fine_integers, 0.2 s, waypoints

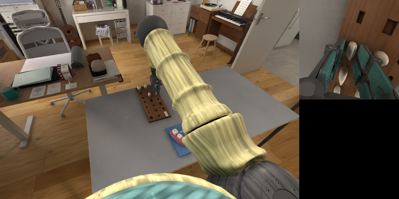R 845 -513 49, -1 0 -100, 19 98 0, 27. Base. Head -30 45. Camera 122 -42 810, 61 -35 -71, -50 -87 0
84504,-51323,4931,-3025,-31198,5,2746,0,0,0,-5227,7844

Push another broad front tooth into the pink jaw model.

84506,-51339,4786,-3027,-31232,13,2745,-7,1,0,-5248,7843
